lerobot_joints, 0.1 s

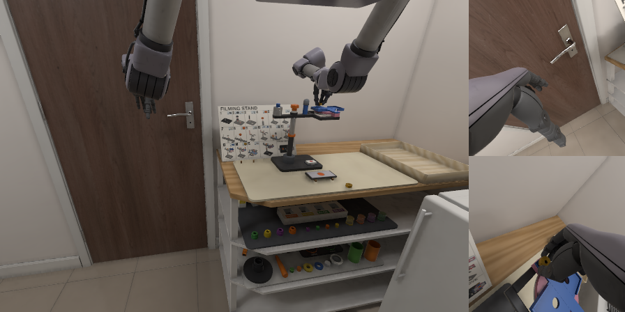R joints 27 2 73 -32 -85 66, 582 -379 304, 0 1 -100, 38 -93 -1, 17, tips 15 30 125, 22 62 126, 5 62 125, -12 42 56, -27 39 51. L joints 21 21 79 22 -64 -4, 592 425 272, 0 0 -100, -100 0 0, 96, tips 15 12 123, 26 -105 124, 5 -106 125, -16 -106 122, -40 -102 103. Torso joints 788. Base. Camera -417 247 471, 91 -18 -38, -19 -98 1
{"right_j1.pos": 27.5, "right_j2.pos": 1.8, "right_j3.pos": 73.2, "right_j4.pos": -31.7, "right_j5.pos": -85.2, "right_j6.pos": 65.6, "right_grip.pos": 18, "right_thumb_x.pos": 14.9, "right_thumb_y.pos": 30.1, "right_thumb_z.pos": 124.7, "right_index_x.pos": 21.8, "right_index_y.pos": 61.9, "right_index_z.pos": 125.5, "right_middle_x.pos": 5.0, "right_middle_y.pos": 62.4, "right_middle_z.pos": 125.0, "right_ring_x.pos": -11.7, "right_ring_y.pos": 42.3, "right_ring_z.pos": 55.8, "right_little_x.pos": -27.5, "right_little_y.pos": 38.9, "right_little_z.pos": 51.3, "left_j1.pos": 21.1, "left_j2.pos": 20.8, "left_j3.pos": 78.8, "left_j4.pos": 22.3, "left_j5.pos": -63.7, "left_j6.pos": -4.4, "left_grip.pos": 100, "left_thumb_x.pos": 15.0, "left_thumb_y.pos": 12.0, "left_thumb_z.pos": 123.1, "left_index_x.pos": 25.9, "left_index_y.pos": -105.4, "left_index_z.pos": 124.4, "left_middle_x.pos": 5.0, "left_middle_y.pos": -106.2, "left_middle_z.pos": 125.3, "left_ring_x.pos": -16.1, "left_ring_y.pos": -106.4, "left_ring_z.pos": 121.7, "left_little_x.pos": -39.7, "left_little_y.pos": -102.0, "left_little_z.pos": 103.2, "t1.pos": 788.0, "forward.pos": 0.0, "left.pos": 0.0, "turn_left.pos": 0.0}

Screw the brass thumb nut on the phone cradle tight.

{"right_j1.pos": 36.0, "right_j2.pos": 0.3, "right_j3.pos": 58.2, "right_j4.pos": -36.7, "right_j5.pos": -95.8, "right_j6.pos": 90.8, "right_grip.pos": 2, "right_thumb_x.pos": 17.0, "right_thumb_y.pos": 47.1, "right_thumb_z.pos": 119.9, "right_index_x.pos": 20.8, "right_index_y.pos": 54.0, "right_index_z.pos": 123.6, "right_middle_x.pos": 5.0, "right_middle_y.pos": 55.9, "right_middle_z.pos": 122.3, "right_ring_x.pos": -11.6, "right_ring_y.pos": 42.2, "right_ring_z.pos": 55.7, "right_little_x.pos": -27.4, "right_little_y.pos": 39.7, "right_little_z.pos": 50.7, "left_j1.pos": 21.1, "left_j2.pos": 20.8, "left_j3.pos": 78.8, "left_j4.pos": 22.4, "left_j5.pos": -63.7, "left_j6.pos": -4.4, "left_grip.pos": 100, "left_thumb_x.pos": 15.0, "left_thumb_y.pos": 12.0, "left_thumb_z.pos": 123.1, "left_index_x.pos": 25.9, "left_index_y.pos": -105.4, "left_index_z.pos": 124.4, "left_middle_x.pos": 5.0, "left_middle_y.pos": -106.2, "left_middle_z.pos": 125.3, "left_ring_x.pos": -16.1, "left_ring_y.pos": -106.4, "left_ring_z.pos": 121.7, "left_little_x.pos": -39.7, "left_little_y.pos": -102.0, "left_little_z.pos": 103.2, "t1.pos": 788.0, "forward.pos": 0.0, "left.pos": -0.1, "turn_left.pos": 0.0}
